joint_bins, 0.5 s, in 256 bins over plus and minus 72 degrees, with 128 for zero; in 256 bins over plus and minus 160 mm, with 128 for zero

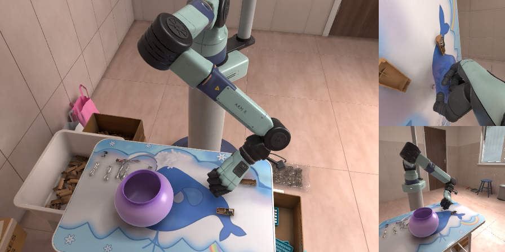R joints -34 78 53 101 -113 96 87, 299 387 22, 34 -62 -71, 84 54 -7, 6, tips 18 32 107, 18 62 108, 7 43 72, -9 40 64, -22 40 57. Camera 649 739 802, -40 -54 -74, -81 59 1

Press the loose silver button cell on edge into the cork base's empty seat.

142 132 141 132 134 131 187 16 128 128 128 128 128 128 128 128 129 128 128 129 129 127 130
